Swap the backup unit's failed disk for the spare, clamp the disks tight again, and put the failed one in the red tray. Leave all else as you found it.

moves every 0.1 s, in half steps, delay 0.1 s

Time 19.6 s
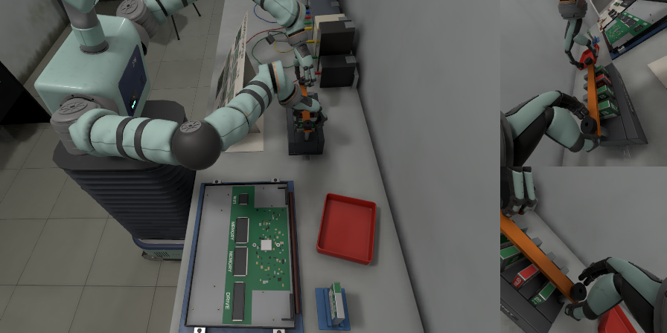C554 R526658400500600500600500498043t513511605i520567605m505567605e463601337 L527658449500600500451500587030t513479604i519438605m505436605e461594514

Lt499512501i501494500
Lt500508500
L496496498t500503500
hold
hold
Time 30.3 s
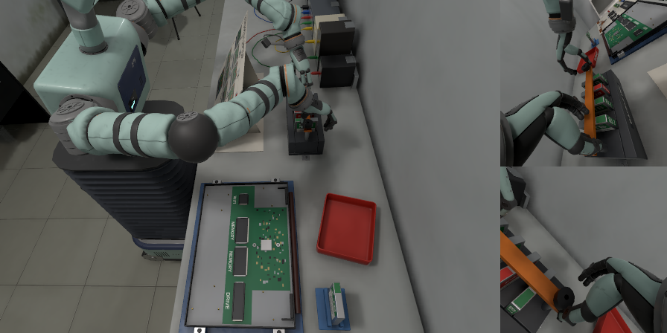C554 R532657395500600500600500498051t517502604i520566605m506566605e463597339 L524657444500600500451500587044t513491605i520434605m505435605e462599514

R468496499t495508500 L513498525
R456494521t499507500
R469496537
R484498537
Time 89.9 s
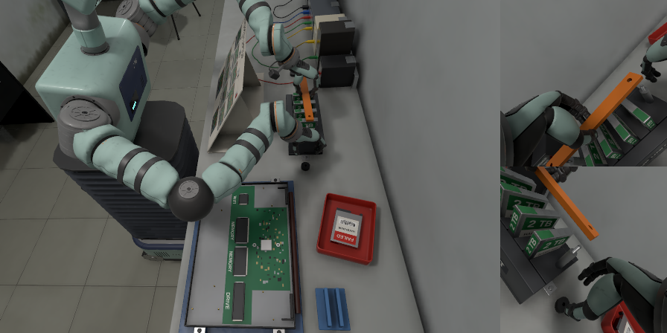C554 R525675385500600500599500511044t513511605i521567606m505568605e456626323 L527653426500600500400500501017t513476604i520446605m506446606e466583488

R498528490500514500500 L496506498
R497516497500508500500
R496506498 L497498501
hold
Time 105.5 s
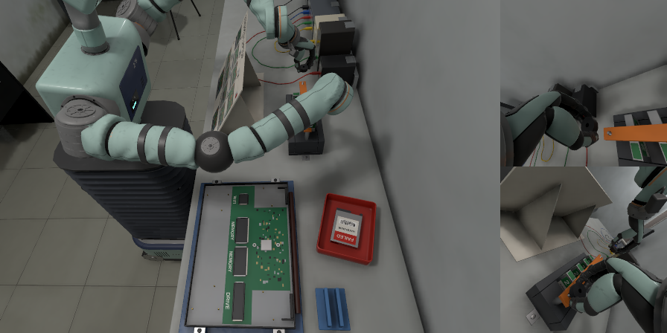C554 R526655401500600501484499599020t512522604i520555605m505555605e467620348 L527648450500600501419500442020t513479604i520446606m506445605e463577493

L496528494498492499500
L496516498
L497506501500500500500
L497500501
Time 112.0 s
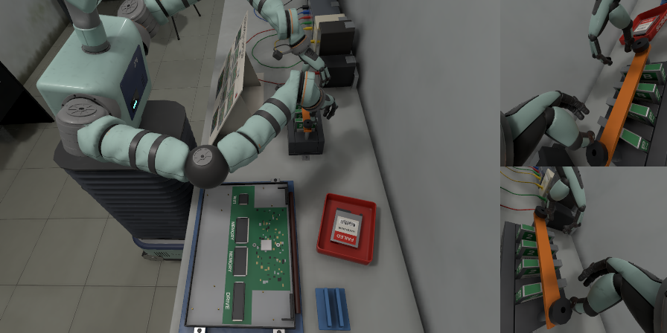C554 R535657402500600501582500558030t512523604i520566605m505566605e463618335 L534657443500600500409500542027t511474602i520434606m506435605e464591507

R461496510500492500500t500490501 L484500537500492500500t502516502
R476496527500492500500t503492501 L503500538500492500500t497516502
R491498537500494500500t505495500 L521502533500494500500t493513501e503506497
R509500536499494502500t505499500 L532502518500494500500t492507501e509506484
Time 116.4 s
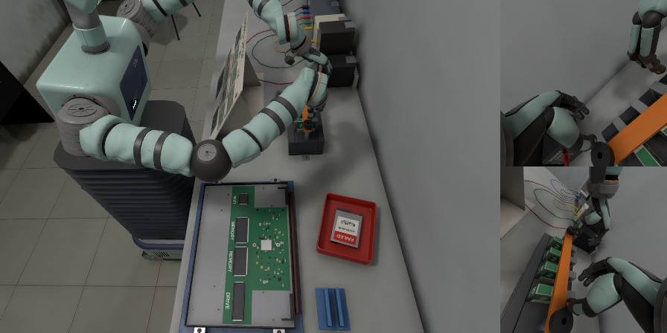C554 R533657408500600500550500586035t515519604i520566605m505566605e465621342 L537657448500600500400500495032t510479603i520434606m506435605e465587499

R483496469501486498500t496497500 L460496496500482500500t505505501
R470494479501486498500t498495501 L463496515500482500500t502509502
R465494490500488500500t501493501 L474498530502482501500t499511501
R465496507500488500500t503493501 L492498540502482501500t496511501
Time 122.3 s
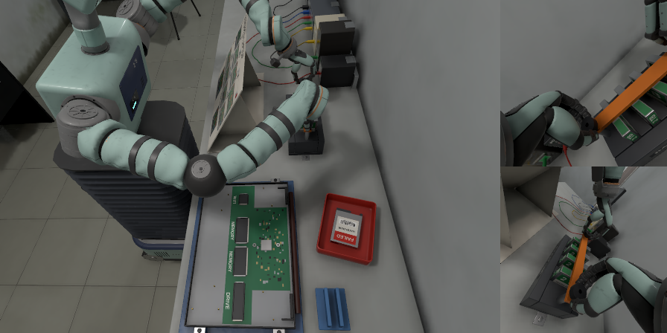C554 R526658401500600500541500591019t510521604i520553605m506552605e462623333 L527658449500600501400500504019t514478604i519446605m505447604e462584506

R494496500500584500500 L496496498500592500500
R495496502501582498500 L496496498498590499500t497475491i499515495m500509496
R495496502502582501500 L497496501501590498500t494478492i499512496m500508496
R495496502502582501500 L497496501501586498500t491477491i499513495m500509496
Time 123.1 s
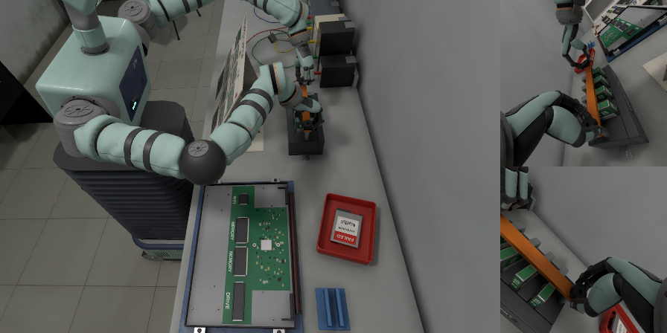C554 R526658400500600501599500490018t510522604i520554605m504552605e464612337 L527658449500600500458500591016t522476604i519446605m504449604e462604516

Rt509525491 L497496501t486477490
hold
Lt484476490
hold
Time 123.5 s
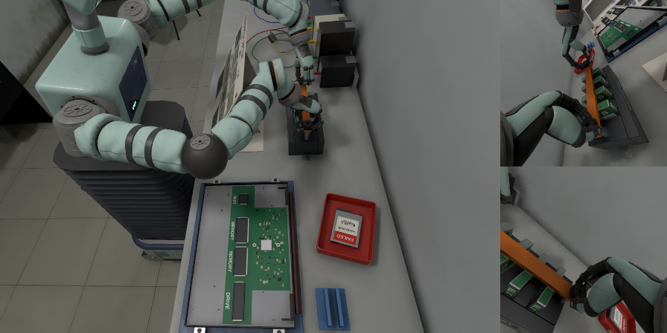C554 R526658400501600501599499483018t511522604i520554605m504552605e465611339 L527658449500600500458501591016t522476604i519446605m504448604e462604516

hold
R497496501
hold
hold
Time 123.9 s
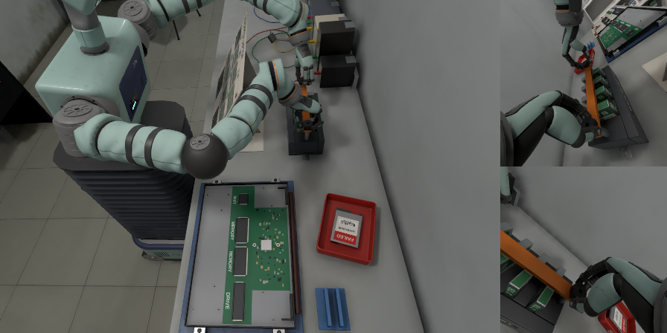C554 R526658400501600501599499483018t512522604i520554605m504551605e465611338 L527658449500600499458501591016t521476604i519446605m504448604e462604516

Li499513496
R497496501
hold
hold
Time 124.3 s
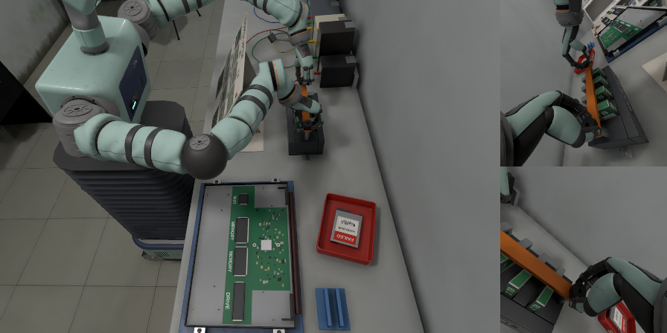C554 R526658400501600501599500483018t513522604i520554605m504551605e465611338 L527658449500600499458501591016t520476604i520446605m504448604e462604516

hold
R497496501
hold
Ri497485494
hold
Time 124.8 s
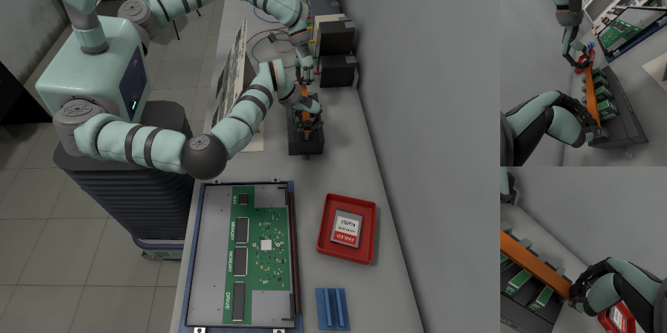C554 R526658399501600501599500483018t513522604i520554605m504551605e465611338 L527658449500600499458501591016t520476604i520446605m504448604e462604516

Rt505521493i498488496m500492496
Rt502508498i500495499m500497499
Rt499500500i501500500m500501500
Rt500499500i500501500m500501500
Rt500498500i500501500m500502500
Rt500498500i500502500m500502500
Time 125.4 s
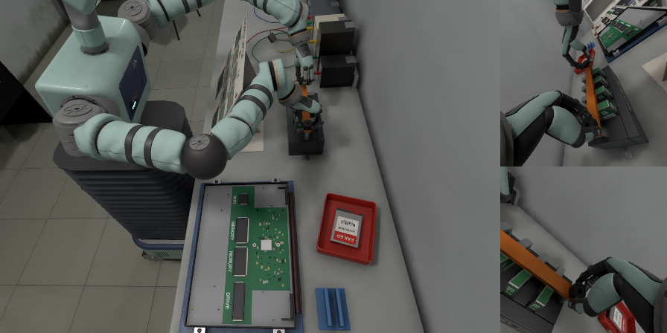C554 R526658400500600500599500483022t513520605i520556606m504553605e465611338 L527658449500600499458501591016t520476604i520446605m504448604e462604516

Rt500495500i500505500m500506500
Rt500496500m501509500
Rt500499500m501507500
R498498499m501503500
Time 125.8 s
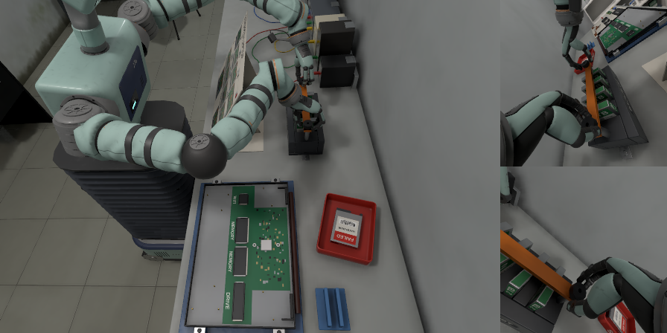C554 R526658400500600500599500483032t513516605i520561606m504560605e465611338 L527658449500600499458501591016t520476604i520446605m504448604e462604516

R498498499500498500500
R498496504500488500500t500501500
R497496507500476500500
R496498505500464500500
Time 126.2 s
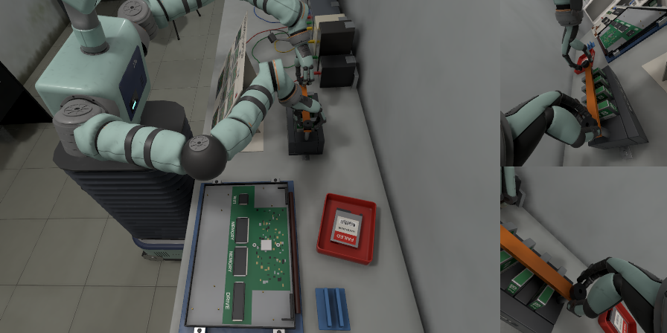C554 R526658400500600500599500490032t513517605i520561606m505561605e464611338 L527658449500600499458501591016t520476604i520446605m504448604e462604516

R497498501500456500500
R498496499500460500500
R498496499501472498500t500502500i500496500m500498500
R497498501503486499500t500505500i500493500m500495500
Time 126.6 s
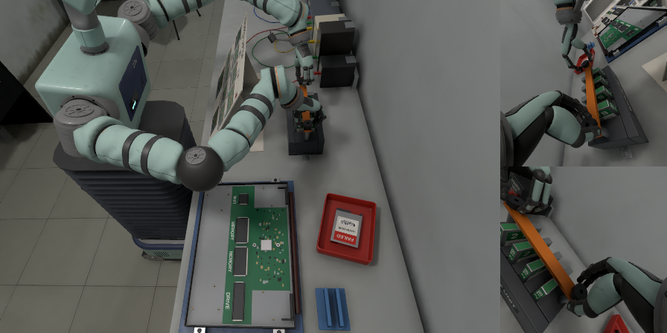C554 R526658400500600500598500519031t513517605i520561606m505561605e463614333 L527658449500600499458501591016t520476604i520446605m504448604e462604516

R498498499m500495500
R500496500500498500500t500505500i500493500m500495500
Rt499500500i500493500m500495500
Ri500498500m500495500
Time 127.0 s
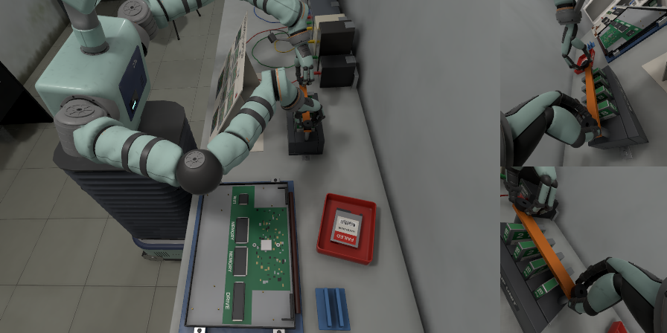C554 R526658401501600501597499523022t513520605i520554606m505556606e462615332 L527658449500600499458501591016t520476604i520446605m504448604e462604516

Rt500510498i499494498m500496498
Rt502521494i498490496m500493496
R496498500500504500500t502524493i498489496m500492496
R498498499500528500500t501520493
R498496499499556502500t501519494
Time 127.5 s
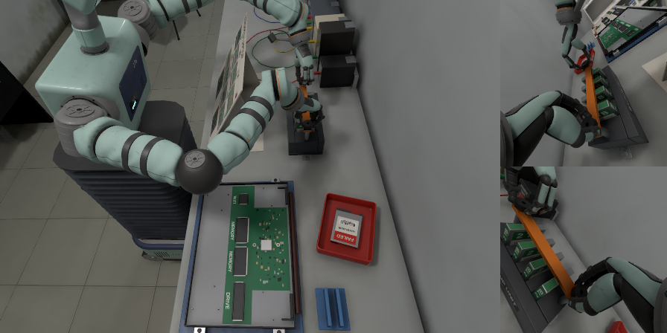C554 R526658401501600501598499522019t513522605i520553606m505555605e462615332 L527658449500600499458501591016t520476604i520446605m504448604e462604516

R498496499499570502500
R498496499500574500500t504518494
R498496499500574500500t505520494m499489496
R496496498500572500500t506522492i498488496m499488495
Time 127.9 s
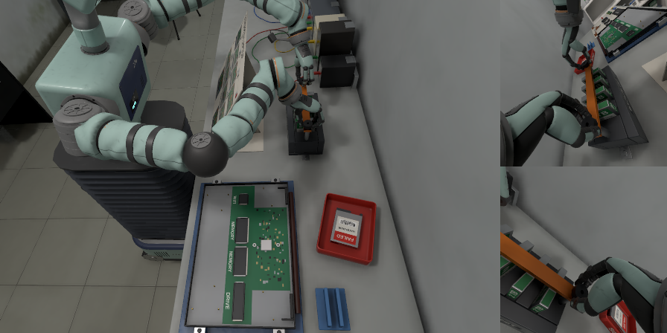C554 R526658401500600501596500474018t510523604i521552606m506556605e465611341 L527658449500600499458501591016t520476604i520446605m504448604e462604516

R496496498498572499500t507524491i497487495m499486494
R496496498498570499500t508525490i497487495
R496496498500546500500
R494496498m498485493
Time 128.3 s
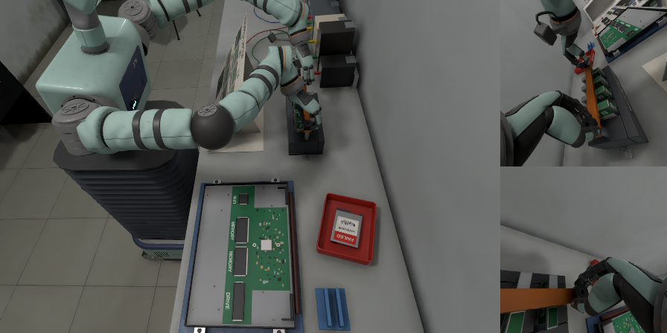C554 R527658401501600500569500428017t509524604i521551605m506556605e468606355 L527658449500600499458501591016t520476604i520446605m504448604e462604516

hold
Rt510525490m498484493
hold
Rt511525490
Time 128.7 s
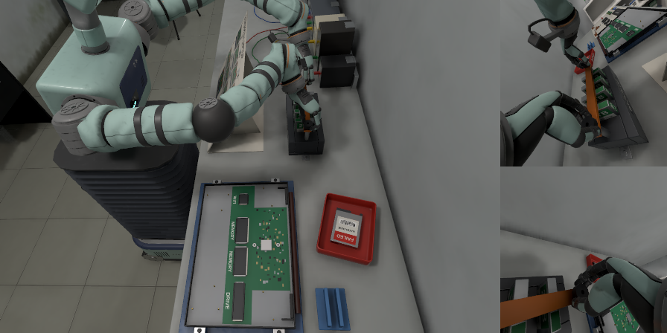C554 R527658401501600500564500423017t509524604i521551605m506557605e468606357 L527658449500600499458501591016t520476604i520446605m504448604e462604516

hold
hold
R496496498500500500500
Rt511525490i497487495
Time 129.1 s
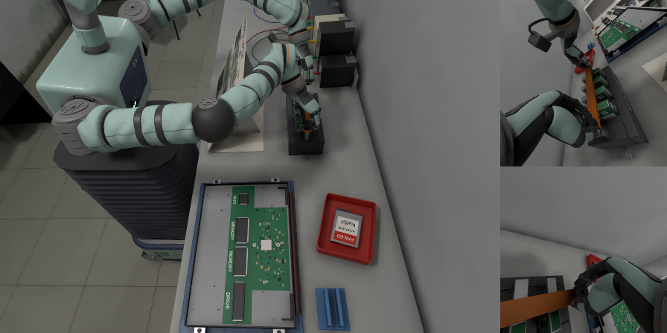C554 R527658401501600500564500423017t510524604i521551605m506557605e468606357 L527658449500600499458501591016t520476604i520446605m504448604e462604516

hold
hold
R496496498500500500500
hold
Rt511525490m498484493
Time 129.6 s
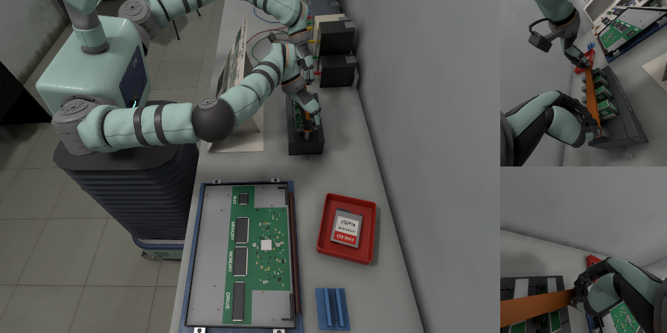C554 R527658401501600499565499424017t512524604i521551605m506557605e468606357 L527658449500600499458501591016t520476604i520446605m504448604e462604516

hold
Rt509520493i497490496m499487495
Rt502507499i499497499m500496499
Rt499500500i500501500m501501500
Rt499499500i500501500m500501500
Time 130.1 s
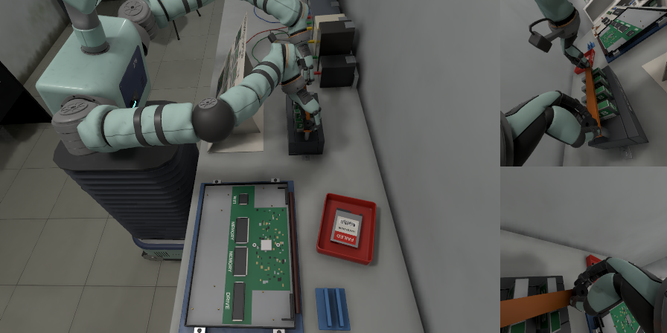C554 R527658401501600499565499424018t513523604i521551605m506557606e468606357 L527658449500600499458501591016t520476604i520446605m504448604e462604516

Rt500499500i500502500m500502500
Rt500498500i500502500m500502500
R498498499t500495499i500507499m500505499
Ri499509499
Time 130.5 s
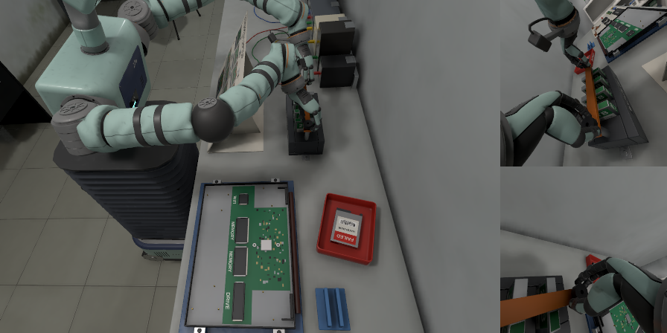C554 R526658401501600499564499424024t512520605i522554606m506560606e468606357 L527658449500600499458501591016t520476604i520446605m504448604e462604516

Rt501497500i499507500m499501500
Ri499503500
R497498501500498500500
R496498500502488501500t500501500i499499500
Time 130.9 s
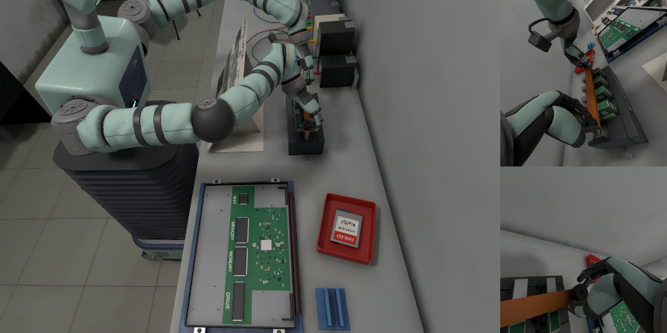C554 R527658401501600500565499424033t512517604i521562605m505562606e468606357 L527658449500600499458501591016t520476604i520446605m504448604e462604516

R494496498502474501500t500501500
R496496498502454501500
R498498499500438500500
R496498498500426500500
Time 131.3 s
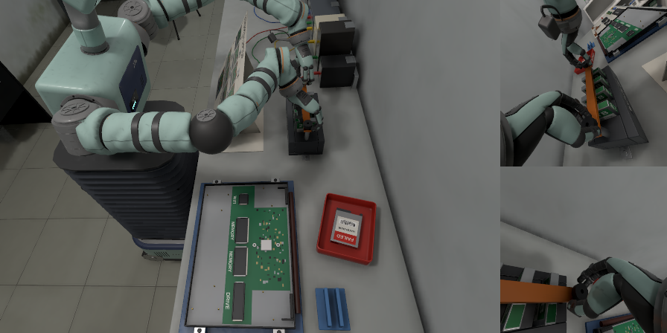C554 R526658401500600501583500444031t513517604i520561605m505562606e468607351 L527658449500600499458501591016t520476604i520446605m504448604e462604516

R496498498500420500500
R499496497500426500500
R500496500501438498500
R500496500501454498500
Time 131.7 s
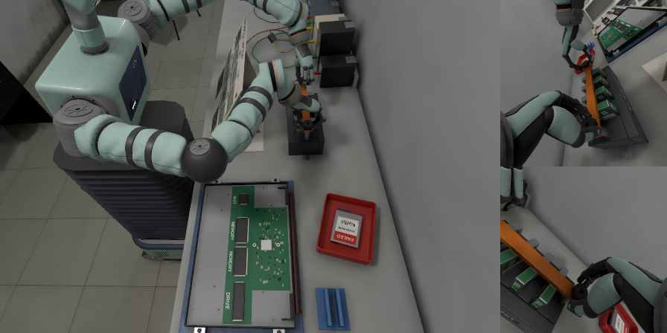C554 R526658401500600500600500497031t513518604i520561605m505562606e464613338 L527658449500600499458501591016t520476604i520446605m504448604e462604516

R498498499500470500500t500502500i500498500m500496499
R498498499502486501500t500504500i500496500m500494499
R498496499502496501500t500504500i500496500
Rt500504500i500496500m500496500
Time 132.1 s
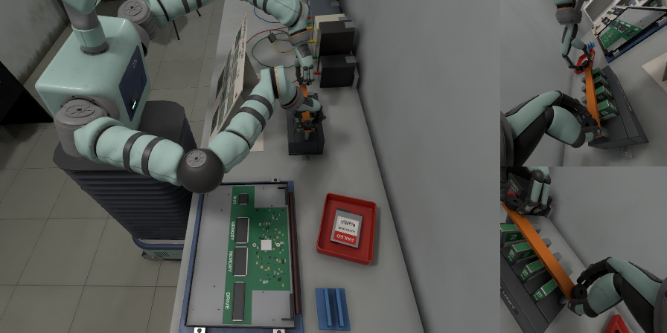C554 R526658400501600501599499516026t513520604i520558605m505557605e462616333 L527658449500600499458501591016t520476604i520446605m504448604e462604516

R497498501t500499500i500496500m500496500
Ri500496500m500501500
Ri500496500
Rt500501500i500499500m500499500
Rt501511498i499496499m500494499
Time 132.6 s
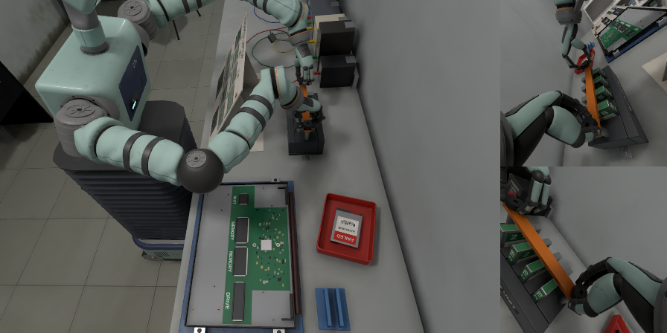C554 R526658401500600501599500516024t513519604i520554606m505557605e462616333 L527658449500600499458501591016t520476604i520446605m504448604e462604516

Rt502520495i499492497m500490497
R498496499500506500500m500490496
R498498499500538500500t501518494i499491497m500489496
R497498501499574502500t501518494i498491497
